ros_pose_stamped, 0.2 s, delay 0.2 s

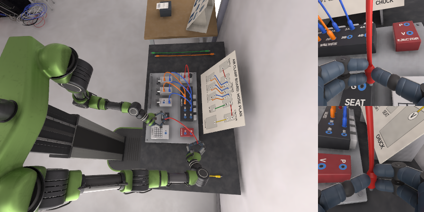R 656 22 928, 29 88 -38, 92 -14 36, 4, tips 0 -9 127, 12 12 131, -12 12 132. L 442 169 920, 87 16 -47, 3 -96 -27, 4, tips 0 9 128, 12 -12 131, -12 -12 132. Base. Camera 531 -116 2014, -12 33 -94, 99 5 -11
right_pose: {position: {x: 0.6559, y: 0.0217, z: 0.9277}, orientation: {x: -0.561, y: -0.614, z: -0.506, w: 0.229}}
right_gripper: {position: 0.0041}
right_thumb: {thumb_x: 0.0000, thumb_y: -0.0092, thumb_z: 0.1275}
right_index: {index_x: 0.0115, index_y: 0.0118, index_z: 0.1311}
right_middle: {middle_x: -0.0115, middle_y: 0.0120, middle_z: 0.1321}
left_pose: {position: {x: 0.4422, y: 0.1689, z: 0.9195}, orientation: {x: -0.855, y: 0.056, z: -0.501, w: 0.124}}
left_gripper: {position: 0.0040}
left_thumb: {thumb_x: 0.0000, thumb_y: 0.0089, thumb_z: 0.1278}
left_index: {index_x: 0.0115, index_y: -0.0120, index_z: 0.1307}
left_middle: {middle_x: -0.0115, middle_y: -0.0123, middle_z: 0.1322}
base: {forward: 0.0000, left: 0.0000, turn_left: 0.000}

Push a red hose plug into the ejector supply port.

right_pose: {position: {x: 0.6363, y: 0.0652, z: 0.9316}, orientation: {x: -0.636, y: -0.496, z: -0.528, w: 0.267}}
right_gripper: {position: 0.0000}
right_thumb: {thumb_x: 0.0000, thumb_y: 0.0012, thumb_z: 0.1209}
right_index: {index_x: 0.0115, index_y: 0.0023, index_z: 0.1256}
right_middle: {middle_x: -0.0115, middle_y: 0.0000, middle_z: 0.1246}
left_pose: {position: {x: 0.5657, y: 0.1894, z: 0.9320}, orientation: {x: -0.806, y: -0.002, z: -0.579, w: 0.123}}
left_gripper: {position: 0.0000}
left_thumb: {thumb_x: 0.0000, thumb_y: -0.0015, thumb_z: 0.1214}
left_index: {index_x: 0.0115, index_y: -0.0025, index_z: 0.1247}
left_middle: {middle_x: -0.0115, middle_y: 0.0002, middle_z: 0.1242}
base: {forward: 0.0000, left: 0.0001, turn_left: 0.000}
